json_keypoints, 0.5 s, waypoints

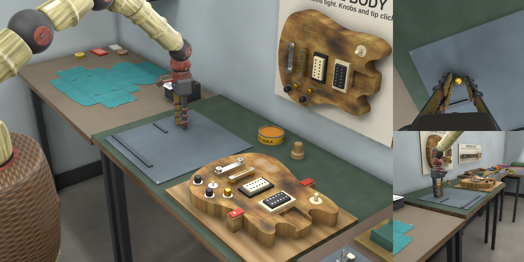R 729 274 850, 0 0 -100, -13 -99 0, 34. Base. Camera 60 -1233 1695, 38 79 -47, 90 -44 -2
{"arm": {"points": [729.4, 274.2, 970.3, 732.5, 301.2, 850.3, 725.5, 247.5, 850.3]}, "base": [0.0, 0.0, 0.000]}

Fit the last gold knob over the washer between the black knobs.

{"arm": {"points": [729.8, 273.4, 970.2, 730.6, 283.9, 850.3, 728.0, 263.9, 850.2]}, "base": [0.2, 0.0, 0.000]}
